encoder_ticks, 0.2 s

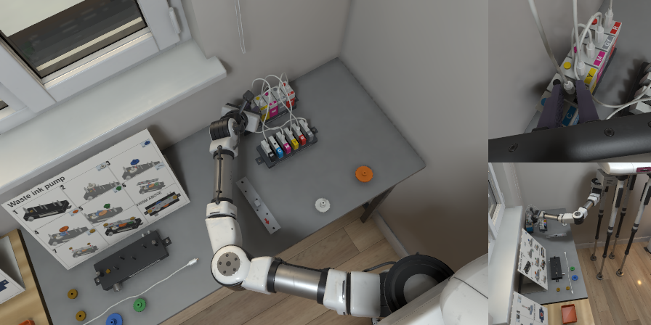R joints -55 78 92 84 -102 -44 33, 903 -11 114, 46 -58 -68, -79 -62 0, 19. Torso joints 652. Base. Camera 309 246 1245, 37 -12 -92, -49 -87 -8
1428,2933,3097,2998,890,1550,2424,19,652,0,0,2048

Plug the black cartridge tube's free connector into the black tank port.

1421,2935,3096,3006,890,1546,2422,26,652,0,0,2048
